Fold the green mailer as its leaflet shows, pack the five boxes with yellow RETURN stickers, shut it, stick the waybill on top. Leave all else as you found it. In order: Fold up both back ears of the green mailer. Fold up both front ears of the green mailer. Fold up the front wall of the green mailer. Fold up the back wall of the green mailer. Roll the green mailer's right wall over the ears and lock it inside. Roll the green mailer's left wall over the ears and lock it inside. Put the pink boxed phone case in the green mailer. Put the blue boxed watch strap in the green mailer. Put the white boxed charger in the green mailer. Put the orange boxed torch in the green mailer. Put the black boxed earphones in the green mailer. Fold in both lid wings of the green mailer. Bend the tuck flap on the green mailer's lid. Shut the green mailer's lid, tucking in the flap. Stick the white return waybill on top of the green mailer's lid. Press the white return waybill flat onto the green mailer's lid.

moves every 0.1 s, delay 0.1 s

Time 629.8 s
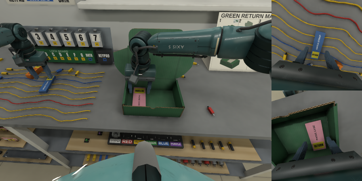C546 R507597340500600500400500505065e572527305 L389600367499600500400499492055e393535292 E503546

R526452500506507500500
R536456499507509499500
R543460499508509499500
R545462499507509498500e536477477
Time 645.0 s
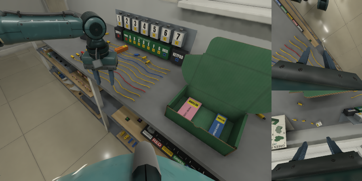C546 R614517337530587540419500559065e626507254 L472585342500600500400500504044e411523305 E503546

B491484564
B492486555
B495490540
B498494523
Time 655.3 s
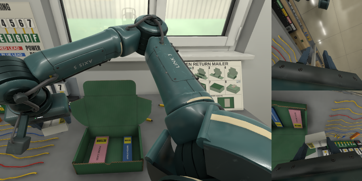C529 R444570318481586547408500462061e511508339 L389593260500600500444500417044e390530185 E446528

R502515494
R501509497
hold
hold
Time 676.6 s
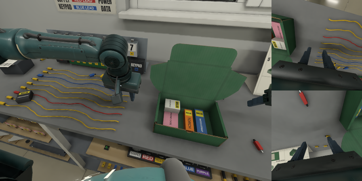C543 R613585319511586549403499523070e637528223 L491586332507597525403501525039e413529314 E515543

L461500507495501502500
L469500505496500502500e479502484
L478501504e486499488
L484501503499500501500
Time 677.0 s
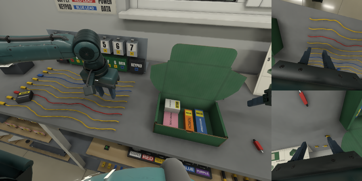C543 R613586319511586549403499523070e637528223 L474586335505598518403500526039e399531305 E515543

L491500502499500500500
L497499501
L500500500
hold
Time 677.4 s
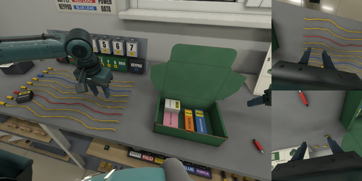C543 R613586319511586549403499523070e637528223 L470586336505599516403501526039e396531303 E515543

hold
B497495500
B491487501
B486478501
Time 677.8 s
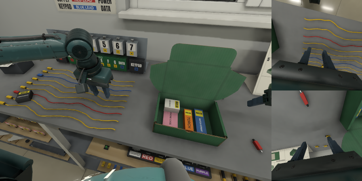C543 R613585318511586549403500523070e636528223 L470587336505599516403501526039e396531303 E515543

B483473501
B483474501
B486478501
B491486501
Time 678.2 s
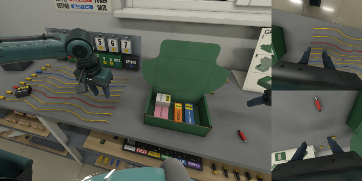C543 R613586319511586549403499523070e635528224 L470586336505599516403500526039e395531304 E515543

hold
hold
hold
hold
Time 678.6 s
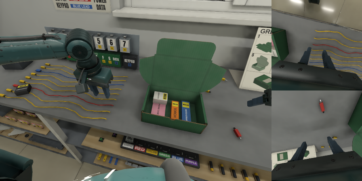C543 R613585318511586549403499523070e637528223 L470587336505599516403500526039e396531303 E515543

hold
hold
L490501503500504501537
L480502506499508501500
L468503509498510501500
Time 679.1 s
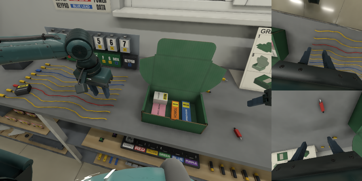C543 R613586319511586549403499523070e636528223 L468587336505599516404500528040e395532302 E515543

L461504511498512502500
L454505513499513503500
L449506515499513503500
L448506515499513502500
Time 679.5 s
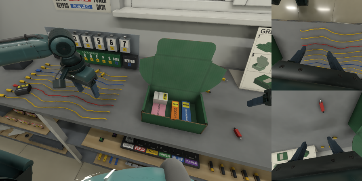C543 R613586319511586549403499523070e637528223 L452588340504599513410498544076e387535293 E515543

L447506514499513502500
L446507514499512503500
L446507514500512503500
L446507514500512503500
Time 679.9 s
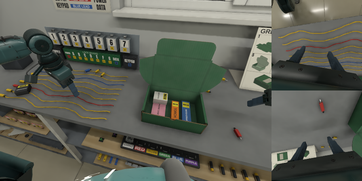C543 R613586319511586549403499523070e637528223 L430591346503599510419497559076e381538283 E515543

L446506514500512503500
L446506515500512503500
L446506515500513503500
L447507514500513503500
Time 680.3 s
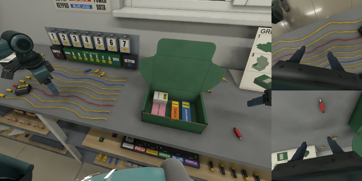C543 R613586319511586549403499523070e637528223 L407594352502600509431494572076e378539277 E515543

L447506515500512503500
L446506515500512503500
Re500500499 L447506516501512503500e505497510
L451506515501512503500e506496513
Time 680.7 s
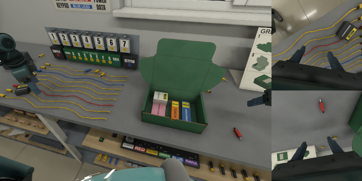C543 R613586319511586549403499523070e637528223 L384596358500600508445493583076e378539278 E515543

L456504514501512503500
L464504511501511503500
L471504510501509503500
L480504508501506502500
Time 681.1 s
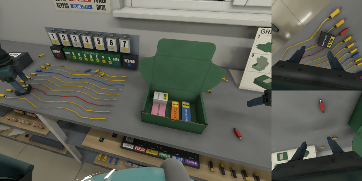C543 R613586319511586549403499523070e637528223 L365599363498600509460491591076e381539284 E515543

L486504506
L493503503
L497501501500500501500
hold
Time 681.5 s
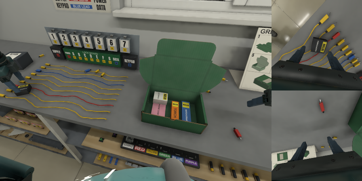C543 R613586319511586549403499523070e637528223 L359600365497599510466490593076e384539288 E515543

hold
L498504502500500500496
L495509504
L495514504
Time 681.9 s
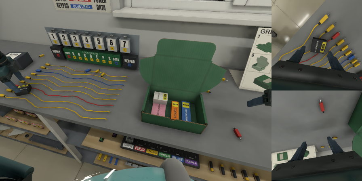C543 R613586319511586549403499523070e637528223 L358601365496599510466489593075e384539289 E515543

L496517504500499500500
L498516503
L499514502
L499510501
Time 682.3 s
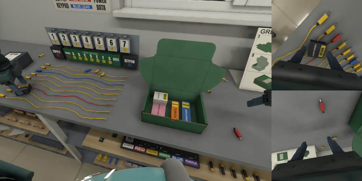C543 R613586319511586549403499523070e637528223 L357607367496599510465490593072e387542292 E515543

L500507501
L500503500
L500501500
hold
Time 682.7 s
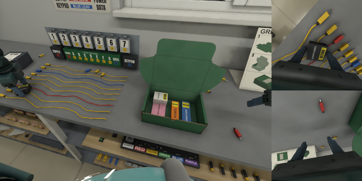C543 R613586319511586549403499523070e637528223 L357610367496599510465490593072e387543293 E515543

L500500500500500500475
hold
hold
hold
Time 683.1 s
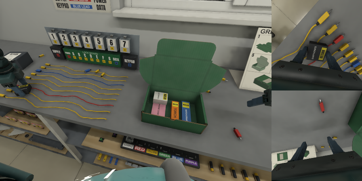C543 R613586319511586549403499523070e637528223 L357610367496599510465490593059e387543293 E515543

hold
hold
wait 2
L499490500
L502480499
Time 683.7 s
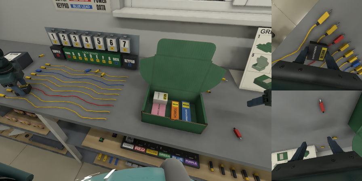C543 R613586319511586549403499523070e637528223 L357610367496599510465490593056e387543293 E515543

L515477497500497500500
L530480494499493500500
L542485491498491499500
Re500500499 L549489489499490499500e491493484
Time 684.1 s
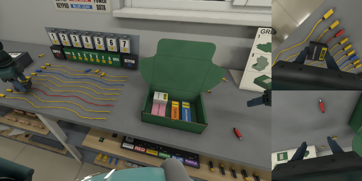C543 R613586319511586549403499523070e637528223 L365601365495599509459490591056e384540288 E515543

L553492489499490499500
L554493488499491499500
L554495488498491499500
L555495488498491499500
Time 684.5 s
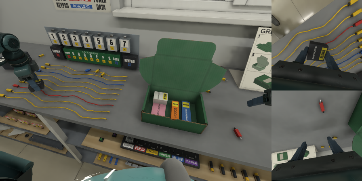C543 R613585319511586549403499523070e637528223 L387598361495600508447491584056e381538283 E515543

L555495489499492499500
L555495489499492499500
L554496490499492498500
L554495490498492498500
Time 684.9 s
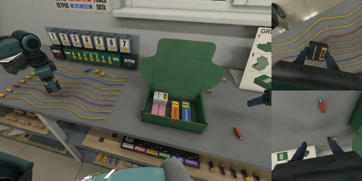C543 R613585319511586549403499523070e637528223 L409595357495600506437492577056e381538284 E515543

L554495489498492499500e512493518
L553495489499492499500e514492520
L554494489500491499500e516492521
L553494490499491499500
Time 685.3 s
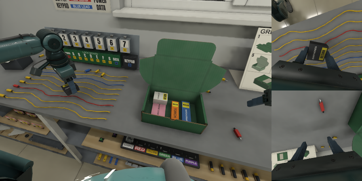C543 R613586319511586549403499523070e636528223 L432594352496600504428494569056e386536292 E515543

L553493490499492499500
L554494489499492499500
L554494489499492499500
L553493490499492499500
